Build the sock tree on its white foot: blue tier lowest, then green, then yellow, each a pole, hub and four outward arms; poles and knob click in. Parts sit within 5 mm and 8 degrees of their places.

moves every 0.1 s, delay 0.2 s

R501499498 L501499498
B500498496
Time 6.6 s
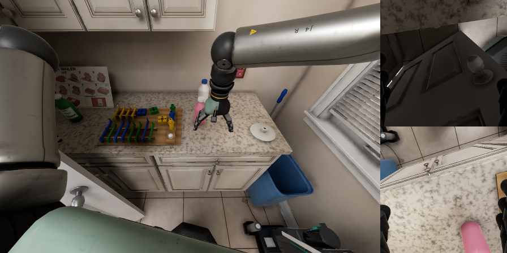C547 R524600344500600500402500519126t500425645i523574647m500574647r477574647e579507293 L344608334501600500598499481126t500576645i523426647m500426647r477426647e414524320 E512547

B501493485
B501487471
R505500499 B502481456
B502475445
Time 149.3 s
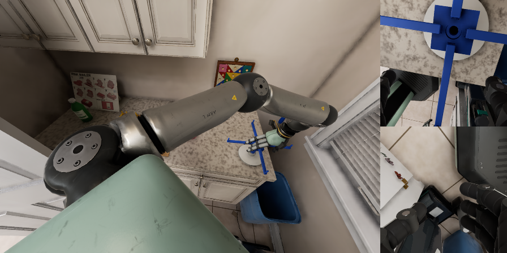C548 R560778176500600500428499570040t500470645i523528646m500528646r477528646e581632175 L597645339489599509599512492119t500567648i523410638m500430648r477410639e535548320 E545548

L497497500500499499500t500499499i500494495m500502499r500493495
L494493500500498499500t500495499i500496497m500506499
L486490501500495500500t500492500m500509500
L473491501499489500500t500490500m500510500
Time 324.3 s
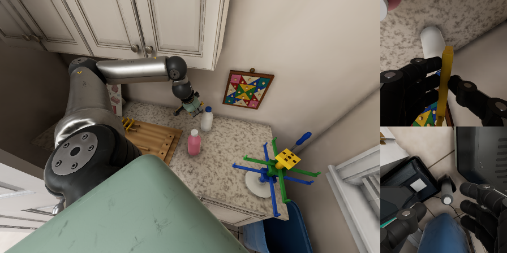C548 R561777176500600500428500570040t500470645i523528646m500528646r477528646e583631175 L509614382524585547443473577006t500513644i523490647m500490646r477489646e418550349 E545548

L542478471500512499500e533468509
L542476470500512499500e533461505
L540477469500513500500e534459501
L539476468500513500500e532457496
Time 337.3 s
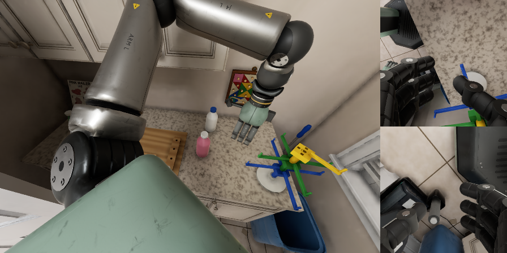C548 R561778177500600500428499570040t500470645i523528646m500528646r477528646e582631176 L547597324495600493555508583022t500521644i523481647m500481647r477481647e482506345 E545548

L456529509502494499500
L457530509502493499500
L457530510502492499500
L458531511502491499500
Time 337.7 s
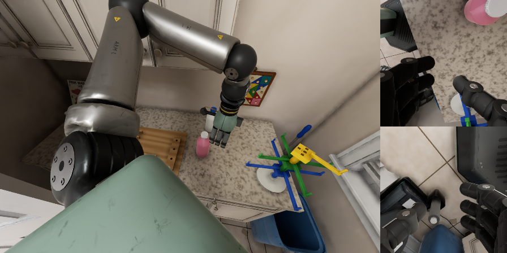C548 R561778176500600500428500570040t500470645i523528646m500528646r477528646e582632175 L529609328498600495547505588022t500521644i523481647m500481647r477481647e465513351 E545548

L459533512501490500500
L459533513500489501500e463527503
L461533515501488501500e464525500
L462532517501487501500e465526497
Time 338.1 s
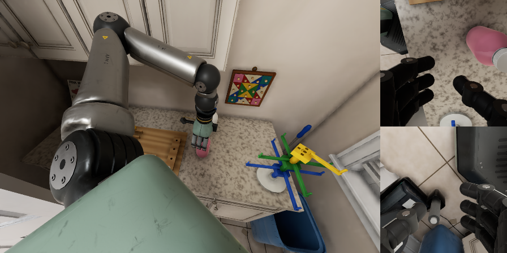C548 R561778176500600500428500570040t500470645i523528646m500528646r477528646e582632176 L511623334499600496534504594022t500521644i523481647m500481647r477481647e447525355 E545548

L462531519501486501500e462530495
L462530522500485501500e460536491
L463528526500484501500e462534488
L464526529501483501500e466531486
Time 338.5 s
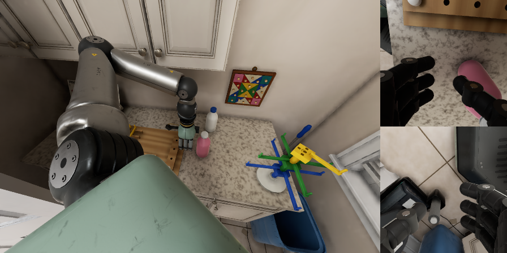C548 R561778176500600500428500570040t500470645i523528646m500528646r477528646e582632176 L495637342499600497514503599022t500521644i523481647m500481647r477481647e430537354 E545548

Re500500500 L466522530501483501500e471524485
L465520530501482501500e474520484
L466516529501482501500e478515484
L465513528501482501500
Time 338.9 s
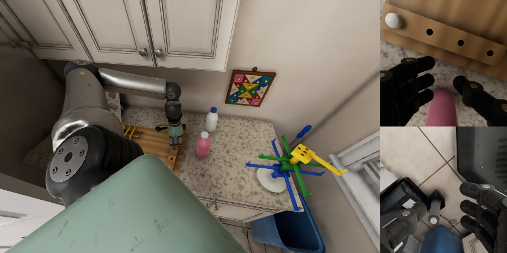C548 R561778176500600500428500570040t500470645i523528646m500528646r477528646e582631175 L480649355499600496488504599022t500521644i523481647m500481647r477481647e415550347 E545548

L464512527500482501500
L464510527500482501500
L463508526501482501500
L462507524501482501500
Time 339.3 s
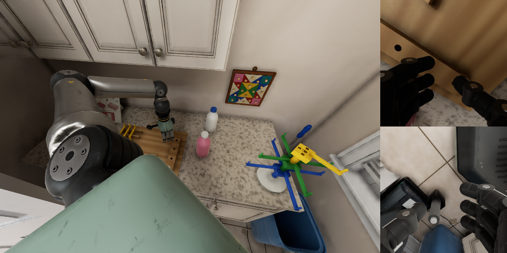C548 R561777176500600500428500570040t500470645i523528646m500528646r477528646e583631175 L465654368499600496461504592022t500521644i523481647m500481647r477481647e406556340 E545548

L462505522500483500500e490501491
L462505521500482500500
L461504518499482501500
L460503515499482501500
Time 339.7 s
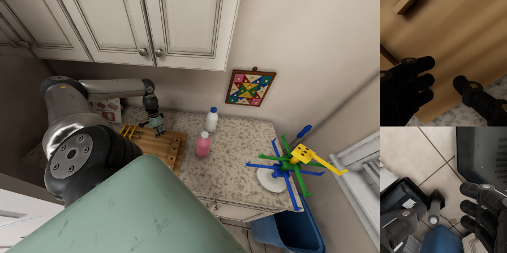C548 R561778176500600500428500570040t500470645i523528646m500528646r477528646e583632175 L448658379500600495438504578022t500521644i523481647m500481647r477481647e401558335 E545548

L459501513499482500500
L459501510499483500500
L457500509498482500500
L457499508498482500500
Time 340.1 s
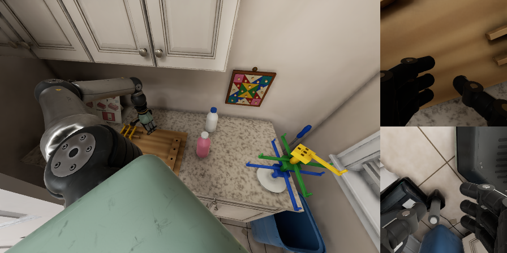C548 R561778176500600500428500570040t500470645i523528646m500528646r477528646e582632176 L430660386502600493419506559022t500521644i523481647m500481647r477481647e398559332 E545548

L456499507499482501500
L457500506499482501500
L461501506499483501500
L467503505500487501500
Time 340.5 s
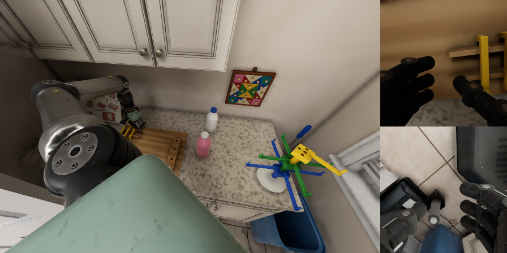C548 R561778176500600500428500570040t500470645i523528646m500528646r477528646e582632176 L414660389504599491408507538022t500521644i523481647m500481647r477481647e397559331 E545548

L478505503500491500500
L488507501500495500500
L495505500
hold
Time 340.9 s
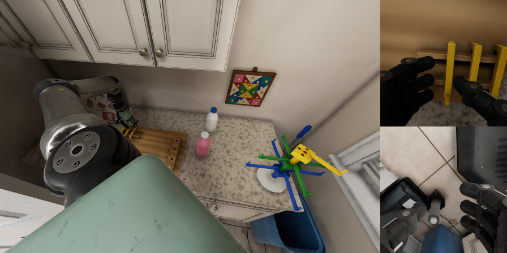C548 R562778176500600500428500570040t500470645i523528646m500528646r477528646e582632176 L400662392506599490402507518022t500521644i523481647m500481647r477481647e398559333 E545548

hold
hold
hold
L501498498500499500500
L502498497
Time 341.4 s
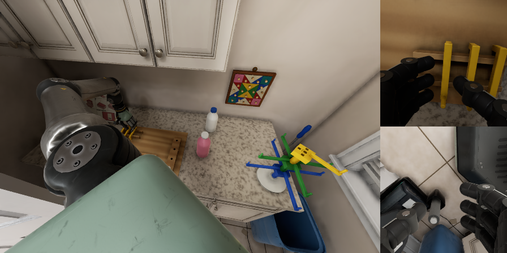C548 R562778176500600500428500570040t500470645i523528646m500528646r477528646e582632176 L398664392506599490402507516022t500521644i523481647m500481647r477481647e399559333 E545548

L502499497
L501499497
hold
hold
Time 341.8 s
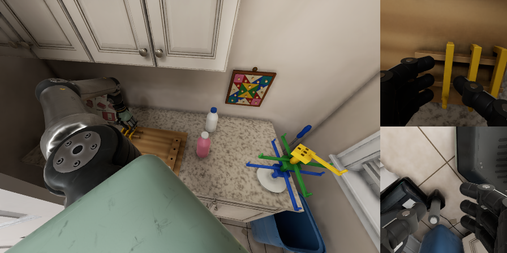C548 R562778176500600500428500570040t500470645i523528646m500528646r477528646e582632176 L399664392506599490401507515022t500521644i523481647m500481647r477481647e399559333 E545548

hold
L499502499
L498507499
L498512499
L497516500501501501500
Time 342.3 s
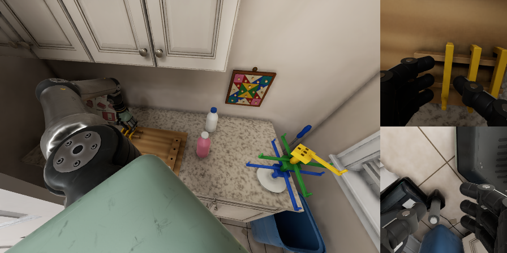C548 R562778176500600500428500570040t500470645i523528646m500528646r477528646e582632176 L399664392506599490401507515022t500521644i523481647m500481647r477481647e399559333 E545548

L498518500
L499517499
L499513499
L499508499
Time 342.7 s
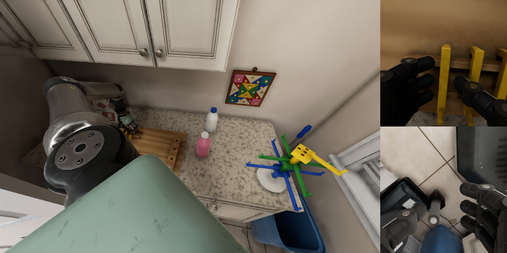C548 R562778176500600500428500570040t500470645i523528646m500528646r477528646e582632176 L398673392505599490402506516022t500521644i523481647m500481647r477481647e402559336 E545548

L500504499
hold
hold
L500498498
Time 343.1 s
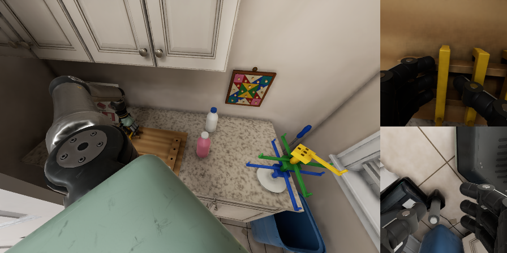C548 R562778176500600500428500570040t500470645i523528646m500528646r477528646e582632176 L398676392505599490402506516022t500521644i523481647m500481647r477481647e404559338 E545548

hold
Li500502500m500502500r500502500
L501499498t500496501i500505500m500505500r500506500
L501499497m500505500
L501499497500499500500t500496500i500505500m500505500r500506500
